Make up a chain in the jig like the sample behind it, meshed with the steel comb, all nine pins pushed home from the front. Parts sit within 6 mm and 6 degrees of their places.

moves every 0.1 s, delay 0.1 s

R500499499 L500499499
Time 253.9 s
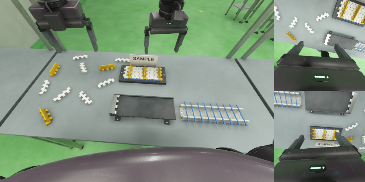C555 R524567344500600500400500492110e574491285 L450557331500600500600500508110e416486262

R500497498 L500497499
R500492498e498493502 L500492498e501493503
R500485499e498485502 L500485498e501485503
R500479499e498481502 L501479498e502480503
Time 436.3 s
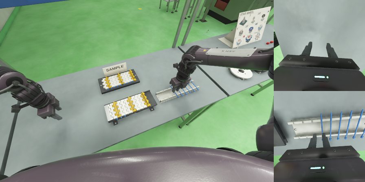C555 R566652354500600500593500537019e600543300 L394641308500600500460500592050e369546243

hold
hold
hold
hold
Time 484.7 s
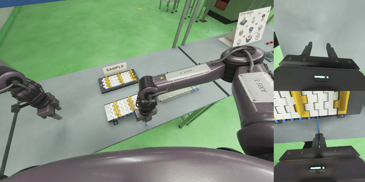C555 R511654305500600500593500538003e578556312 L394640308500600500460500592050e370545243

hold
R499500503
R498500506
R498499507
R498499506501501500511e496495502
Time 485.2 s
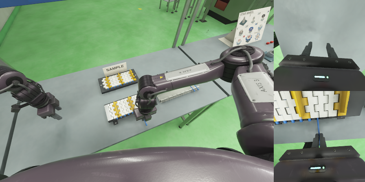C555 R510654306500600500593500538003e577556312 L394640308500600500460500592050e370545244

R499499505501501500500e496497501
Re498500500
hold
hold
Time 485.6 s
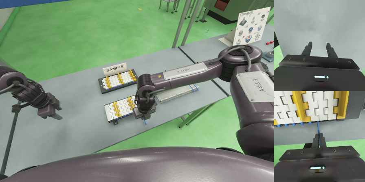C555 R510655308500600500593500537003e576555312 L394641308500600500460500592050e370545244

hold
hold
hold
R501500499
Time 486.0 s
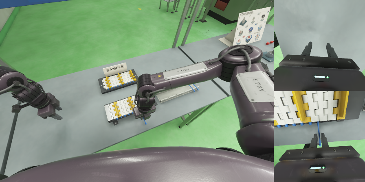C555 R509655308500600500593500537014e576555312 L394641308500600500460500592050e370545244

hold
R502500497
R504499492
R507500485
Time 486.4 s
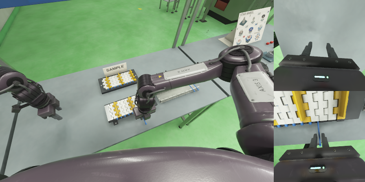C555 R510655307500600500593500537014e576555312 L394641308500600500460500592050e370545243

R512500473
R515500464
R512500470
R508500480
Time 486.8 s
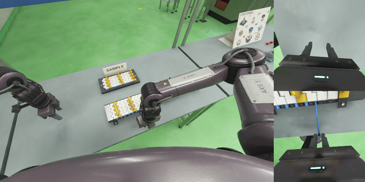C555 R515655295500600500593500537014e580557311 L394641308500600500460500592050e370545243

R504500490
hold
hold
R501500499500500500486
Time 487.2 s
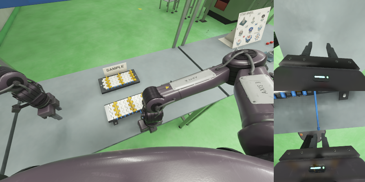C555 R516655292500600500593500537014e581558311 L394641308500600500460500592050e370545243

hold
hold
hold
hold
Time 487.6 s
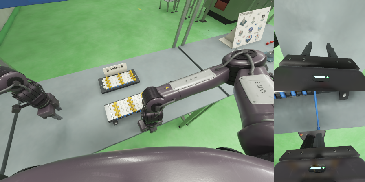C555 R516655292500600500593500537000e581558311 L394641308500600500460500592050e370545243

R501499500
R501499501
R500499503
R497500508
R494500514
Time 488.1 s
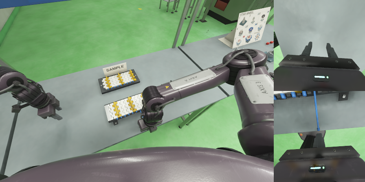C555 R516655293500600500593500537000e581557311 L394641308500600500460500592050e370545243

R493500518e494495503
R492499522
R491499524
R491499525
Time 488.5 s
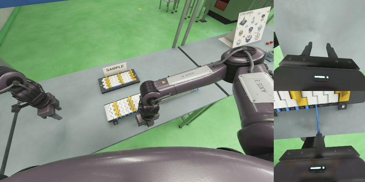C555 R512655300501600500593500537000e578556312 L394640308500600500460500592050e370545244

R490499525
R490499525
R491499524
R492499523
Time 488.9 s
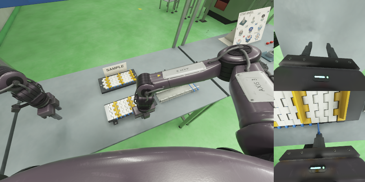C555 R508655310501600499593500537000e575555313 L394641308500600500460500592050e370545244

R493499519
R495500513
R497499509
hold
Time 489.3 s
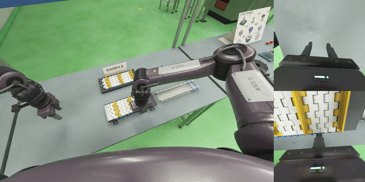C555 R506655316501600499593499537000e572555314 L394640308500600500460500592050e370545244

R497499509
hold
hold
R500499503
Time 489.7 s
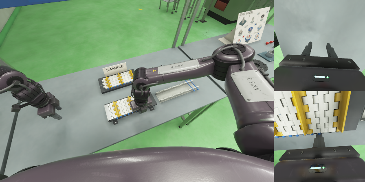C555 R506655317501600498593500537000e571555314 L394640309500600500460500592050e370545245

R502498498503500501519
R505494496502500501500
R510490496
R521487503
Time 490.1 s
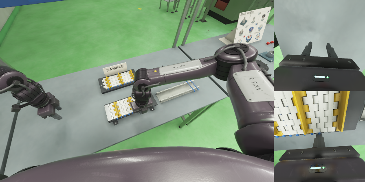C555 R507654315501600500593500537000e574554313 L394641308500600500460500592050e370545243

R531486513
R540491521e531488489
R546498526e531490486
R548500528
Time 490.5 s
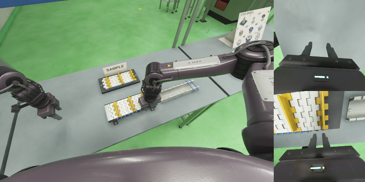C555 R519649321500600501593500537019e586550309 L394640308500600500460500592050e370545243

R549500527
R549500526
R549501527
R548502527500501500500
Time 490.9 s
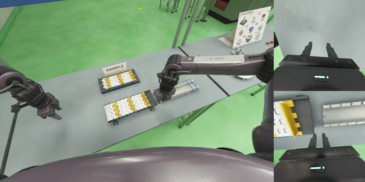C555 R540649333500600500593500537019e599547301 L394640308500600500460500592050e370545243

R548502527
R549502527e508497493
R548502527e505497496
R548502527e501501499
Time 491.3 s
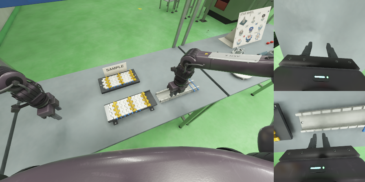C555 R562650346500600500593500536019e606547296 L394640308500600500460500592050e370545243

R548503527e498501503
R548503527
R546502526
R541502523
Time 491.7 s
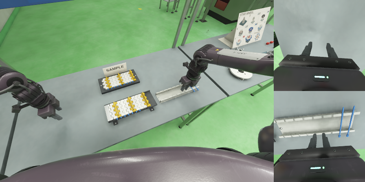C555 R583652359500600500593500536019e605548296 L394641308500600500460500592050e369546243

R534501519
R522500511
R511500504
hold
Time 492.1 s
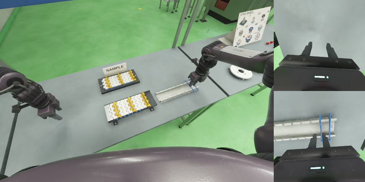C555 R598653367500600500593500536019e601550299 L394641307500600500460500592050e369546243

R500499499
hold
hold
hold
hold
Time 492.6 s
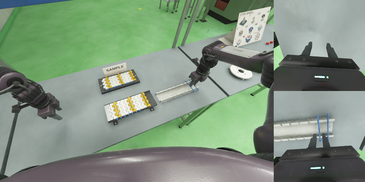C555 R599654368500600500593500536019e601550300 L394641307500600500460500592050e369546243

hold
R499499498
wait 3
R501502499
R501506500
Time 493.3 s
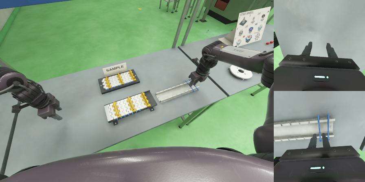C555 R599653368500600500593500536019e601550300 L394641307500600500460500592050e369546243

R500512500
R500516499
R500514498
R500508499500500500500
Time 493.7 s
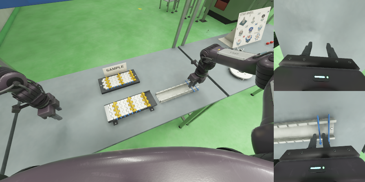C555 R599659368500600500593500536019e599553301 L394641307500600500460500592050e370546243

R500503499
hold
hold
R500499498500500500481
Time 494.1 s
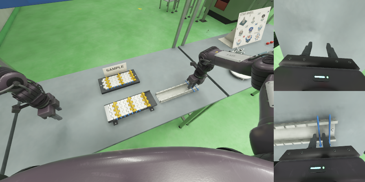C555 R599661368500600500593500536019e598555302 L394641307500600500460500592050e370546243

hold
hold
hold
hold
hold
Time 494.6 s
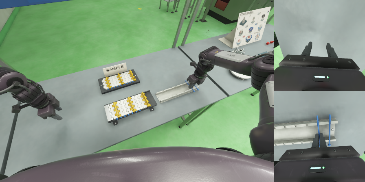C555 R599661368500600500593500536004e598555302 L394641307500600500460500592050e369546243

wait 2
R501494498
R501490496
R501486487
R500485475
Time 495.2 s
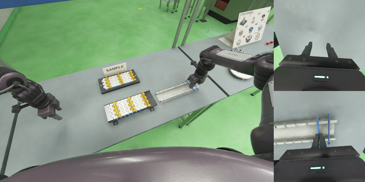C555 R599659367500600500593500536003e599553301 L394641307500600500460500592050e370546243

R494490462
R485496453
R475499448
R468500446
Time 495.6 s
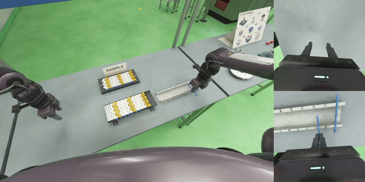C555 R596655352500600500593500536003e612549289 L394641307500600500460500592050e369546243

R464500447
R462500451e508499488 Le501499502
R459500462
R455499472
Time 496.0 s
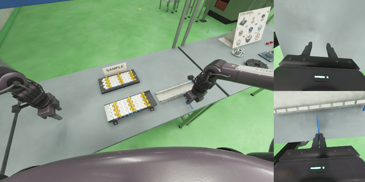C555 R581655330500600500593499536003e620548279 L394641308500600500460500592050e369545244

R453499477
R453500479
R453500480e479501528
R452500479
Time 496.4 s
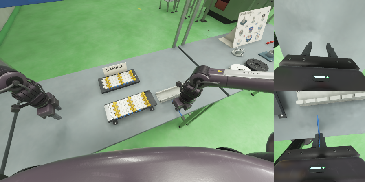C555 R560654319500600500593500536003e615549286 L394640308500600500460500592050e370545244

R453499480
R453499480
R453500481
R454500483500499500500e460505528
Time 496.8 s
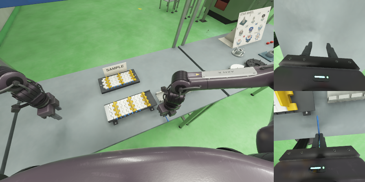C555 R539654311500600500593500536003e603551299 L394641308500600500460500592050e370545244

R458499486
R465499489
R479500492
R491499497
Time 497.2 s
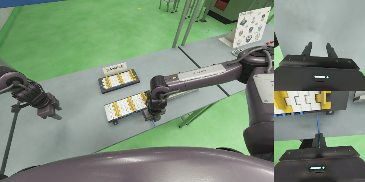C555 R520654304501600500593499537003e586554309 L394641308500600500460500592050e370545243

R498499499
hold
R501500499
hold
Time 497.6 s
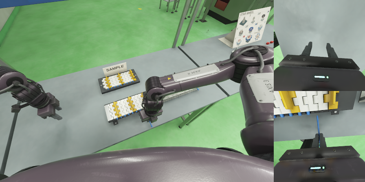C555 R517654304500600500593500537003e584554310 L394641308500600500460500592050e370545244

hold
hold
R502500500
R503500500
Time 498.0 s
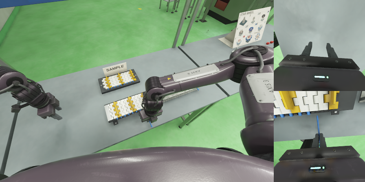C555 R517654304500600500593500537003e584554310 L394641308500600500460500592050e370545243

hold
hold
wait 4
R500499500
R499499502
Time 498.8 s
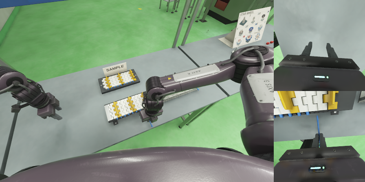C555 R518655304500600500593500537003e584554310 L394641308500600500460500592050e370545243

R498500503
R498500504500500501500
R498499504
R499499505
